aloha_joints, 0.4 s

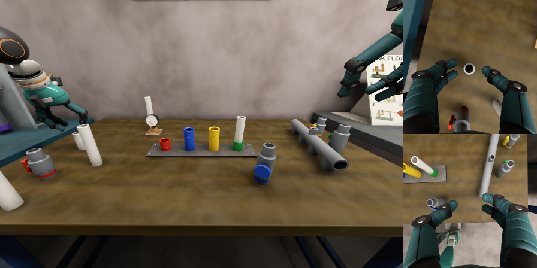R joints 54 80 -23 125 -106 90 -37, 469 -307 230, 43 1 -90, 1 -100 0, 44, tips 0 -31 145, 12 30 146, -12 30 147. L joints 58 63 -36 75 -120 72 -59, 630 436 98, 41 9 -91, 20 -98 0, 45, tips 0 32 146, 12 -31 147, -12 -31 147. Torso joints 463. Base. Head 0 25. Camera 199 0 263, 91 0 -42, 0 -100 0
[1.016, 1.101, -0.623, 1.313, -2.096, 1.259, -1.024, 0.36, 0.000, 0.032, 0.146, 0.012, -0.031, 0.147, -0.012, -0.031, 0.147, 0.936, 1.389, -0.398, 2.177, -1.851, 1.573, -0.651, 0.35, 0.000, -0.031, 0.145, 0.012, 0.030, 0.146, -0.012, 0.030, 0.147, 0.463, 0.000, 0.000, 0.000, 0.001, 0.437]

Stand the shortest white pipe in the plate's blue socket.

[0.979, 1.058, -0.649, 1.265, -2.127, 1.183, -1.029, 0.23, 0.000, 0.023, 0.146, 0.012, -0.022, 0.147, -0.012, -0.022, 0.147, 0.936, 1.389, -0.398, 2.176, -1.850, 1.572, -0.650, 0.35, 0.000, -0.031, 0.145, 0.012, 0.030, 0.146, -0.012, 0.030, 0.146, 0.463, 0.000, 0.000, 0.000, 0.002, 0.437]
